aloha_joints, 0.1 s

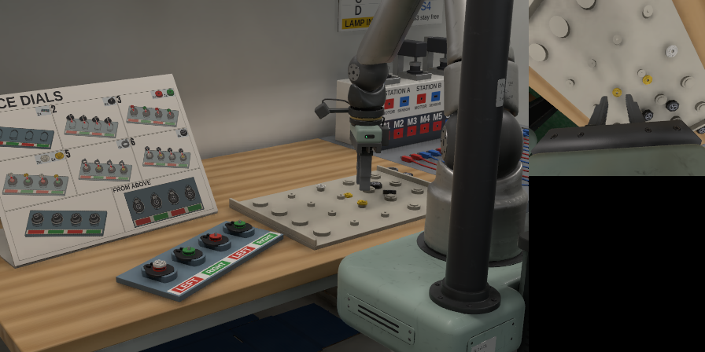R joints 40 24 24 128 -18 32 -57, 410 -125 63, 0 0 -100, 82 -58 0, 32. Torso joints 509. Base. Camera -608 863 507, 77 -56 -29, -59 -81 0
[0.699, 0.410, 0.422, 2.232, -0.308, 0.553, -0.997, 0.29, 0.509, 0.000, 0.000, 0.000]

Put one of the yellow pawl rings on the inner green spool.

[0.688, 0.421, 0.411, 2.236, -0.321, 0.538, -0.985, 0.29, 0.509, 0.000, 0.000, 0.000]
